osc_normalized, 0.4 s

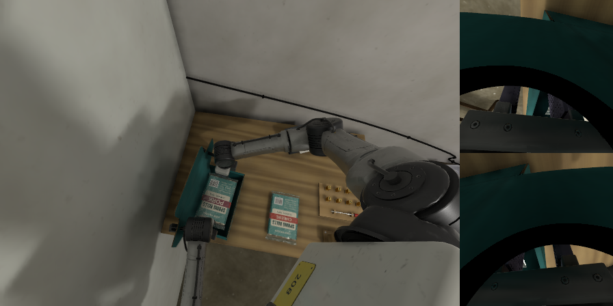R 404 -249 96, 1 -1 -100, 42 -91 1, 39. L 293 -11 95, 0 1 -100, 42 -91 -1, 39. Base. Head -49 66. Camera 199 -45 917, 27 -31 -91, -75 -66 0

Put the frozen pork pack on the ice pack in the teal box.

[0.011, 0.003, -0.257, 0.000, 0.000, 0.000, 0.15, 0.007, 0.004, -0.255, 0.000, 0.000, 0.000, 0.14, 0.000, 0.000, 0.000, 0.000, 0.000]
